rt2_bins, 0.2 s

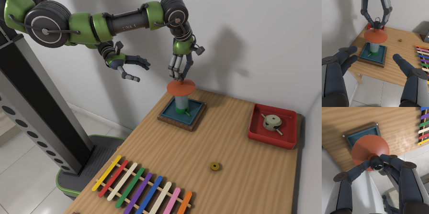R 678 47 207, -12 -21 -97, -49 -84 24, 21, tips 0 -19 143, 12 18 146, -12 20 146. L 512 64 207, 91 -10 -41, -11 -99 1, 82, tips 0 50 145, 12 -49 147, -12 -49 146. Base. Camera 789 -534 606, -25 69 -68, 97 23 -13

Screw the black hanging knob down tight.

0 128 127 128 128 128 85 242 128 128 128 128 128 128 128 128 128 128 128 128 128 128 128 90 128 128 128 128 128 128 128 128 128 128 128 128
